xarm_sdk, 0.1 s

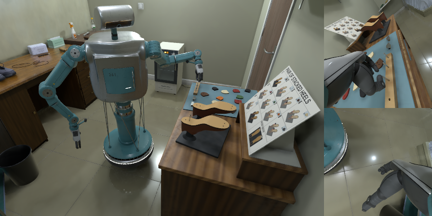R 108 -384 426, -49 -14 -86, 86 4 -50, 96, tips 15 -12 123, 21 106 124, 4 106 125. L 14 625 813, 10 0 -99, -99 0 -10, 5, tips 18 -33 106, 18 -61 108, 7 -43 74. Base. Camera 1329 40 1476, -82 17 -55, 20 98 1
right.set_servo_cartesian([107.6, -383.8, 425.9, -149.6, 5.7, 96.1])
right.set_gripper_position(850)
right.move_thumb(15.0, -12.1, 123.0)
right.move_index(21.2, 105.7, 124.2)
right.move_middle(4.1, 106.4, 125.3)
left.set_servo_cartesian([13.7, 624.9, 812.5, -174.1, -0.2, -89.8])
left.set_gripper_position(41)
left.move_thumb(17.6, -32.8, 106.5)
left.move_index(18.0, -61.5, 108.0)
left.move_middle(6.6, -43.4, 73.6)
base.move(0.0, 0.0, 0.0)

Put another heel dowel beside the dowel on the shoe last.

right.move_thumb(15.0, -12.0, 123.1)
right.move_index(21.2, 105.6, 124.3)
right.move_middle(4.0, 106.3, 125.3)
left.set_servo_cartesian([16.8, 625.0, 791.6, -173.5, 0.3, -89.9])
left.set_gripper_position(45)
left.move_thumb(17.6, -31.9, 106.8)
left.move_index(17.9, -62.0, 107.7)
left.move_middle(6.6, -43.8, 72.9)
base.move(0.0, 0.1, 0.0)
